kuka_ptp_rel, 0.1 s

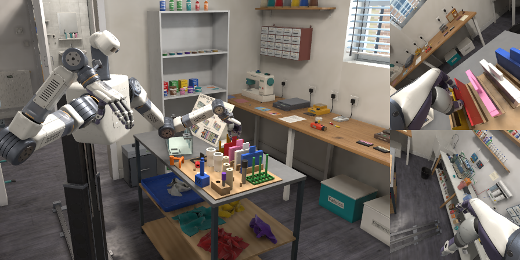R joints 131 96 -74 123 -79 107 -151, 320 -420 526, 0 0 -100, 100 0 0, 96, tips 15 -12 123, 21 106 124, 4 106 125, -13 107 122, -28 104 102. L joints 22 32 11 88 8 -84 29, 570 536 155, 0 0 -100, -73 -69 0, 17, tips 15 -24 125, 15 -68 126, 6 -44 74, -10 -40 66, -21 -39 60. Torso joints 834. Base. Camera 852 -1395 869, -25 91 -33, 97 26 -1

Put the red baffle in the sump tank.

L: PTP_REL {A1 0.20, A2 0.11, A3 0.01, A4 0.27, A5 0.07, A6 -0.46, A7 -0.05}
L: GRIP(0.7)
L: SET_thumb({thumb_x 1.0, thumb_y -4.2, thumb_z -1.0})
L: SET_index({index_x 1.0, index_y 5.1, index_z -1.1})
L: SET_middle({middle_x 0.0, middle_y 0.3, middle_z -2.8})
L: SET_ring({ring_x 0.1, ring_y -0.3, ring_z -2.6})
L: SET_little({little_x 0.0, little_y 1.0, little_z -2.0})
